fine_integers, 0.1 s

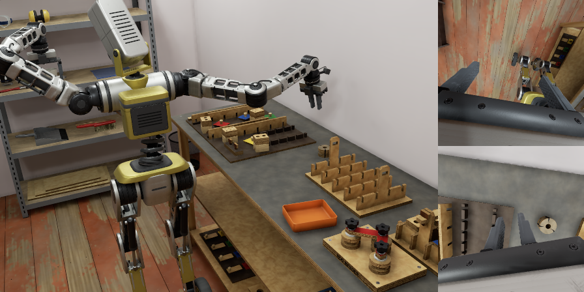R -104 -750 1031, 9 -25 -96, -93 -36 0, 25. L 318 316 1221, 0 0 -100, 0 -100 0, 110. Base. Camera -1708 364 1713, 85 -34 -41, -39 -92 -6
-10375,-74956,103104,24442,-16848,3266,2466,31843,31570,122062,-31413,-24,-13,11000,0,0,0

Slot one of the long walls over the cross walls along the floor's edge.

-5005,-72961,102327,24223,-17535,2890,2466,31849,31569,122061,-31416,-24,-13,11000,-14,0,0
